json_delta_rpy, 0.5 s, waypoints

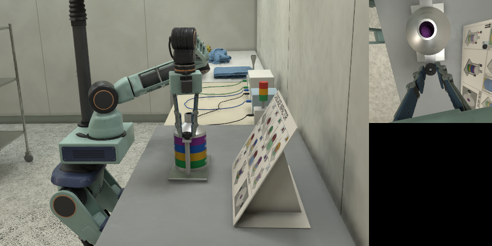R 361 -250 1028, -1 1 -100, 98 18 -1, 29. Base. Camera 501 -1590 1442, -10 95 -28, 99 10 -4

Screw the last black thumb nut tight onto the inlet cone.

{"arm": {"position": {"x": -0.5, "y": -1.0, "z": -1.2}, "rotation": {"roll": -0.4, "pitch": 0.1, "yaw": 30.0}, "grip": 0.29}}
